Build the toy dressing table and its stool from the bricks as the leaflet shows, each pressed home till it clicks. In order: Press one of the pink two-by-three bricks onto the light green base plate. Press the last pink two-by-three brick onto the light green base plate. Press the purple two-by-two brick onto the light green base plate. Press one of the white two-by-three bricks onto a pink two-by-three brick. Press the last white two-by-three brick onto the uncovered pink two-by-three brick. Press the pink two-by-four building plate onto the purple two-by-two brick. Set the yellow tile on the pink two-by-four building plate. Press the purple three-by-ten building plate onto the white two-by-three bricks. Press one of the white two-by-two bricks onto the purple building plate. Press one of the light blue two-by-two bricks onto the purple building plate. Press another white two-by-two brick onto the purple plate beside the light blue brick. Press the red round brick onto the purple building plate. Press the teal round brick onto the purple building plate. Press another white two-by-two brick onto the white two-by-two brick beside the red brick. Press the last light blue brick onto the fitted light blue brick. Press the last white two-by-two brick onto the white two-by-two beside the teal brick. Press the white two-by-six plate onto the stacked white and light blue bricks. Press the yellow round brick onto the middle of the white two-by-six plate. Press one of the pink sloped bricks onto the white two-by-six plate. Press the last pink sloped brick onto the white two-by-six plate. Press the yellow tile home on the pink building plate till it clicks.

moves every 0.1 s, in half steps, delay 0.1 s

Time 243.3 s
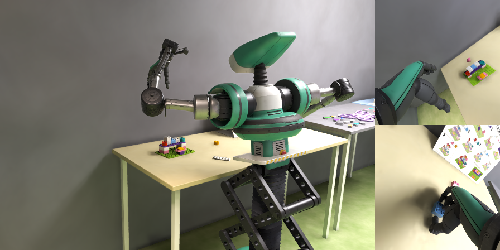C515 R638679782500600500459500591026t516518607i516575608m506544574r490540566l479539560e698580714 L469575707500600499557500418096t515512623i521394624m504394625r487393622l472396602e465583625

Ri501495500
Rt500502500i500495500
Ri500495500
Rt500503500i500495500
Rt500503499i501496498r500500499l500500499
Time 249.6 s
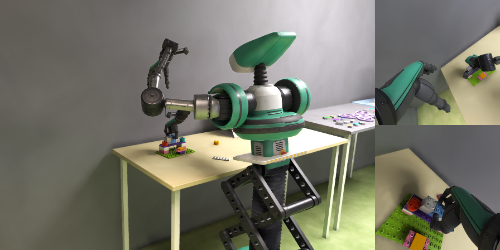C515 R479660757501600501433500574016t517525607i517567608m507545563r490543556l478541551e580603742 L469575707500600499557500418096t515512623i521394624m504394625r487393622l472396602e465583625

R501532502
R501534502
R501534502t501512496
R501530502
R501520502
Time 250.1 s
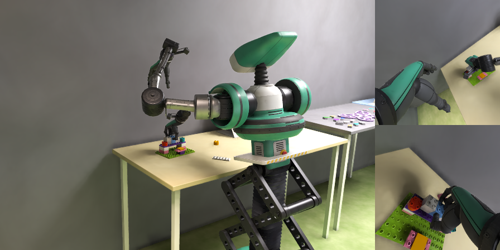C515 R479662757501600501433500574016t517525605i517568607m507545563r490543556l478541551e580604741 L469575707500600500557500418096t515512623i521394624m504394625r487393622l472396602e465583624

R501510502
R501508502
hold
hold
hold
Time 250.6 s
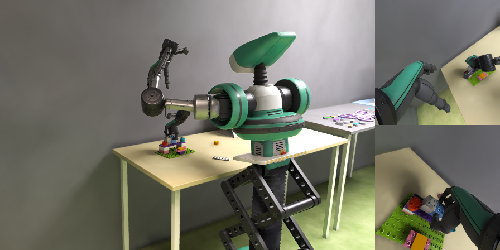C515 R479662757501600501433500574016t517525606i517567608m507545563r490543556l478541551e580604742 L469575707500600499557500418096t515512623i521394624m504394625r487393622l472396602e465583625

hold
hold
Re503524493
Re503546486
Re504554479
Re500550474
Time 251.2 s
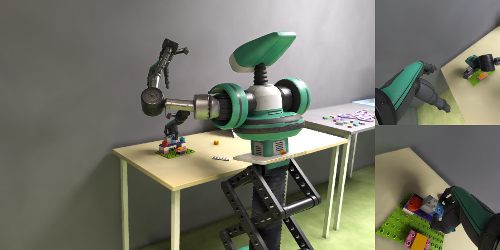C515 R479662757501600501432501574016t517525606i517567608m507545563r490543556l478541551e581609740 L469575707500600499557500418096t515512623i521394624m504394625r487393622l472396602e465583625

Re498548471
Re495548465
Re493544462
Re491540459
Re489536455
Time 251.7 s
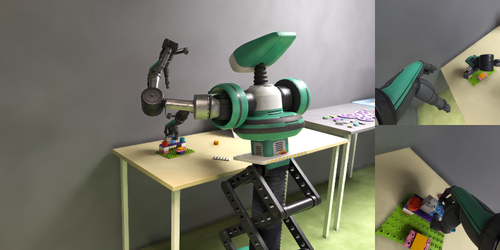C515 R479661757501600501432500574016t517525606i517567608m507545563r490543556l478541551e580621732 L469575707500600499557500418096t515512623i521394624m504394625r487393622l472396602e465583625

R501512502e487532452
Re485524453
R504512502
hold
hold
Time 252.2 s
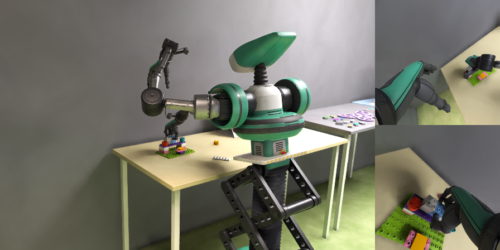C515 R479661757501600501432500574016t517525606i517567608m507545563r490543556l478541551e578628722 L469575707500600500557500418096t515512623i521394624m504394625r487393622l472396602e465583625

hold
Rt500508498i501491497
R501510502t500501500i500498500
R501508502t500499500i500501500
R502504503t500498500i500502500e501492513
R502496503t500497500i500502500e503488520
R502484503t500497500i500502500e502484522
R504462500500496500500t498493501i499508500m500499503r500498502l500499501e506480529
R515446498500490500500t498489507i498512505m500499506r500499503l500499503e518478545
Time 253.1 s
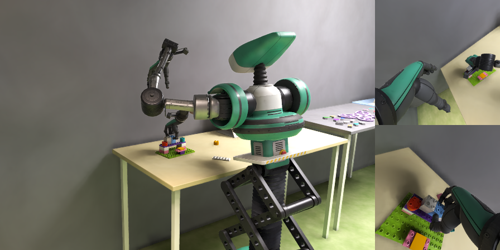C515 R479660757502600501433501574020t517522606i517570608m507545563r490543556l478541551e578627724 L468575707500600499557500418096t515512623i521394624m504394625r487393622l472396602e465583625

R550444498500480500500t498487513i498516513r500498507l501497504e554494565
R586456495500468500500t499490512i499511512m500500506l501499505e587516569
R610470492500462500500t498494507m500500506e604532559
R616480490497460499500t500498502r500500502l500500502e602542536
R616488490497462499500r500500502l500500502e601538523
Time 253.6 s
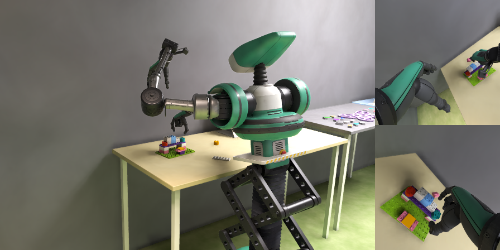C515 R493648756501600502419499559044t514507620i515588621m507544571r490540563l479539557e594629738 L469575707500600500557500418096t515512623i521394624m504394625r487393622l472396602e465583625

R616490490499462498500r500500502e601528520
R617490492499460498500m500500501r500500502l500500502
R620494493499460498500
R618498494497462499500
R617504492497462499500
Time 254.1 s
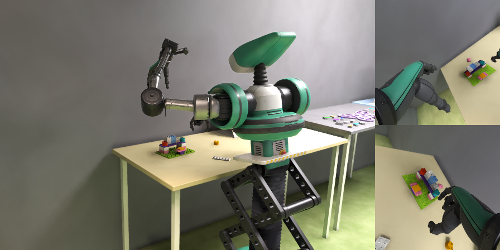C515 R519645754500600502405500532045t515506620i515588621m506544574r490540565l478539559e621636743 L469575707500600499557500418096t515512623i521394624m504394625r487393622l472396602e465583625

R616508490499460498500
R616514490499460498500
R617520492499462498500
R615526493499462498500
R614530491499460498500
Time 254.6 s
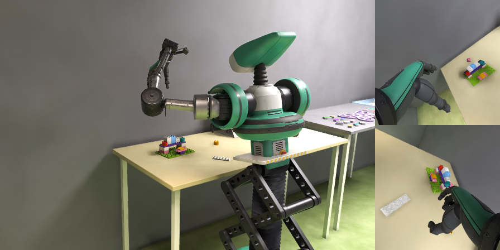C515 R551647752500600501400500497045t515506620i515588621m506544574r490540566l478539559e650635740 L469575707500600499557500418096t515512623i521394624m504394625r487393622l472396602e465583625

R614534491499460498500
R612536492499462498500e596454458
R612536492499462498500e584456453
R612538492497462499500e572462449
R608542493499462498500e558474448
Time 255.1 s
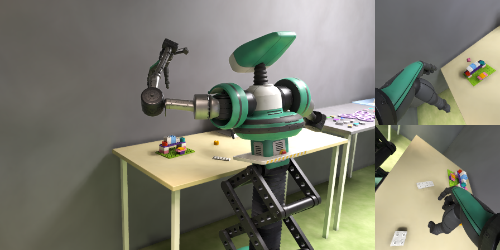C515 R579654750500600501407500464045t515506620i515588621m506544574r490540566l478539559e676625730 L469575707500600500557500418096t515512623i521394624m504394625r487393622l472396602e465583624

R592546493499466498500
R572548496499470498500
R544546499499480498500
R520540502
R505528501502496499500
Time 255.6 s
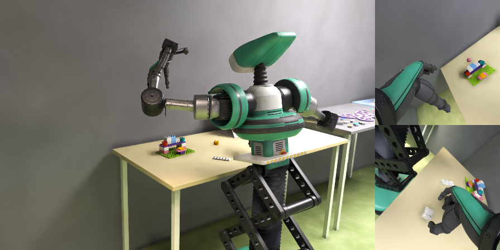C515 R600665748500600499420499441045t515506620i515588621m506544574r490540566l478539559e685623719 L469575707500600499557500418096t515512623i521394624m504394625r487393622l472396602e465583625

R501516502
R500508500
hold
hold
hold
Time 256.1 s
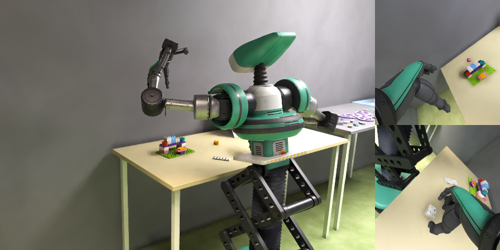C515 R600668748500600500421500439045t515506620i515588621m506544574r490540566l478539559e685623719 L469575707500600499557500418096t515512623i521394624m504394625r487393622l472396602e465583625

R502516499500502500500t500504494i500495492
R503532498t500505492
R503542498t500505492i500496492
R502538499500502500500t501504493i501496493
R502530499t501505494i501495494
R502522499t501504495i501495496
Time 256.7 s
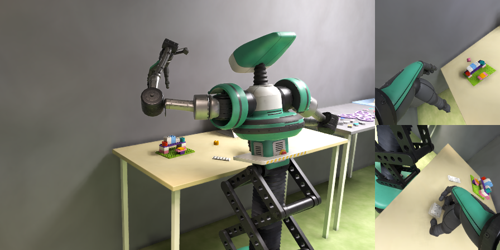C515 R601675748500600500420500440035t515513611i516581611m506544574r490540566l478539559e685625717 L469575707500600499557500418096t515512623i521394624m504394625r487393622l472396602e465583625

R501514502t500504497i500496499
Rt500505499i500495500
R498504501t501505500i501495500
Ri501495500
Rt501503500i501495500
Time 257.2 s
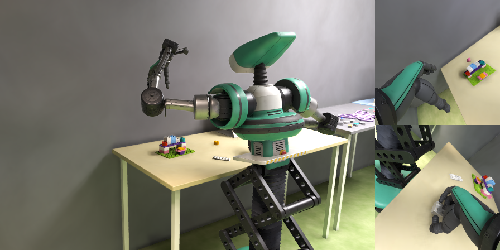C515 R601678748500600500420500440023t516520606i517573607m506544574r490540566l478539559e685625716 L469575707500600499557500418096t515512623i521394624m504394625r487393622l472396602e465583625

Ri500495500
Ri500495500
Rt500502500i499500500
R500492500t500504499i501497499m500500499l501500499
R496480500500502500500t500508497i501493496m500500497r500500497l501500497
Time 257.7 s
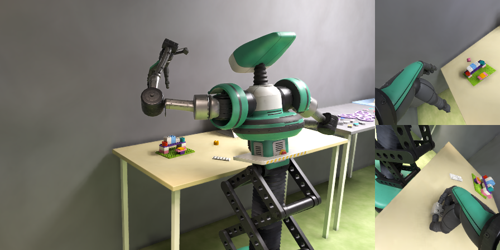C515 R601678748500600500420500440018t517523607i517567608m507544574r490540566l478539559e685625716 L469575707500600499557500418096t515512623i521394624m504394625r487393622l472396602e465583625

R476468503500512500500t501511496i502488494
R453464508500522500500m500500497r500500497l501500497
R425466511500530500500t501512496i502487495m500500497r500500497l501500498
R403472514500536500500m500500497l500500498
R391476517500540500500m500500497r500500497l500500498
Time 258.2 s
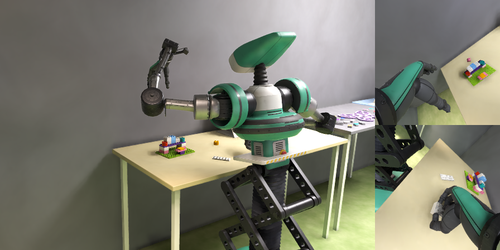C515 R593670749501600500413501451016t517525606i517567607m507544570r491540562l480539556e682626721 L469575707500600499557500418096t515512623i521394624m504394625r487393622l472396602e465583625

R388480517499542503500m500500497l500500498
R390482516499540503500m500500497r499500497l500501498
R389482514501540502500e408550530
R387482515501542502500m500500497r500501498l500501499
R387482515501542502500
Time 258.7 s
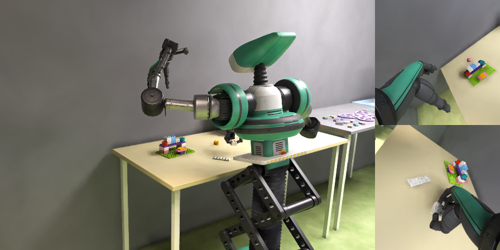C515 R565665753501600499401501484016t517525607i517567608m507544566r490540558l479540553e664636731 L469575707500600499557500418096t515512623i521394624m504394625r487393622l472396602e465583625

R388482517501540502500m500501498r500501499l500501499
R388482517501540502500
R388484517502542499500
R387484515502542499500r500502499l500501499
R387484515500540500500
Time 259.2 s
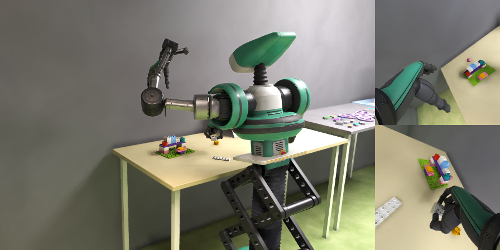C515 R537660757501600499402501519016t517525607i517567608m507545563r490541557l478541551e637643736 L469575707500600499557500418096t515512623i521394624m504394625r487393622l472396602e465583625

R389484514501540502500
R389484514501540502500
R389484514502540499500e388454512
R387484515502542499500e394432522
R390488516503542501500e394428511
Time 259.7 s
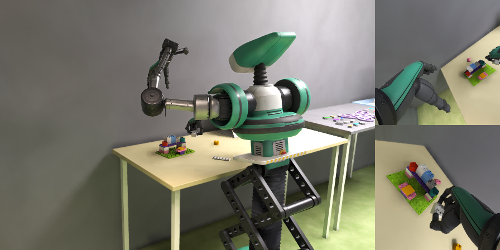C515 R509655760502600499414502551016t517525607i517567608m507545563r490543556l478542551e608639737 L469575707500600499557500418096t515512623i521394624m504394625r487393622l472396602e465583625

R401496514501536502500
R419506510500530500500e417446483
R449518505500520500500e452458494
R476528503501510502500e483474506
R494526501e499486510
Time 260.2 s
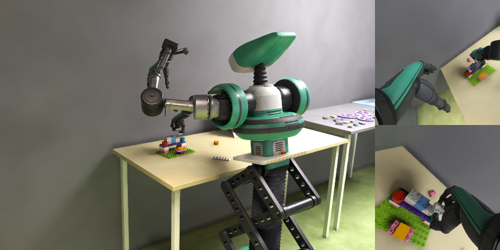C515 R487654764502600499432502574016t517525607i517567608m507545563r490543556l478542551e586624736 L468575707500600499557500418096t515512623i521394624m504394625r487393622l472396602e465583625

R501516502e504490510
Re501492506
hold
hold
hold
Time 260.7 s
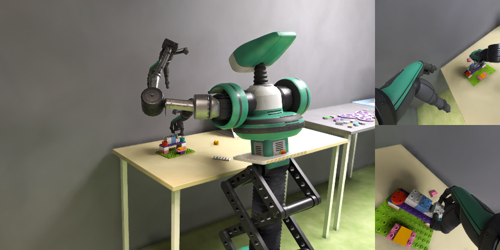C515 R487657764501600499433501574016t517525607i517567608m507545563r490543556l478542551e587623737 L469575707500600499557500418096t515512623i521394624m504394625r487393622l472396602e465583624

hold
R495506496502500499500
R490508492503500498500
R489508490
R494506494e495488508
R495508496t500512495i503486493e498486513
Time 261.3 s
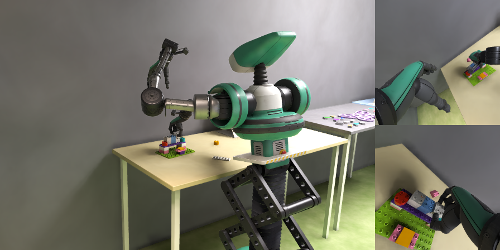C515 R485659763502600501433501574016t517525607i517567608m507545563r490543556l478542551e585622736 L469575707500600499557500418096t515512623i521394624m504394625r487393622l472396602e465583624

R497510499e499486510
R497510499
R498506501502500499500
hold
R502506499
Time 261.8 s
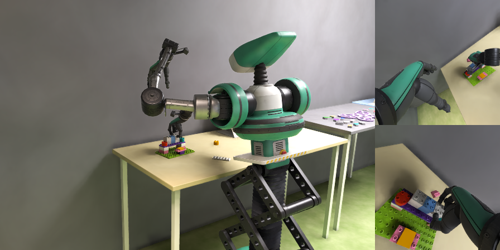C515 R484660762502600501433501574016t517525607i518567608m507545563r490543556l478542551e585621737 L469575707500600500557500418096t515512623i521394624m504394625r487393622l472396602e465583625

R502506496
hold
R502508499
R501510502
R501518502
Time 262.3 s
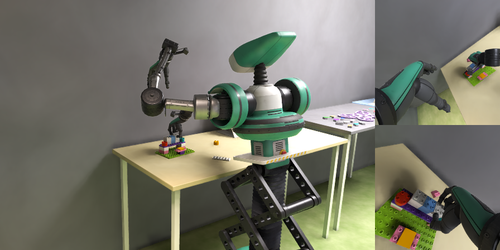C515 R485660762502600502433500574016t517525607i518567608m507545563r490543556l478542551e585621737 L469575707500600499557500418096t515512623i521394624m504394625r487393622l472396602e465583625

R501526502
R501532502
R501534502
R501534502
Rt501512496i502486495
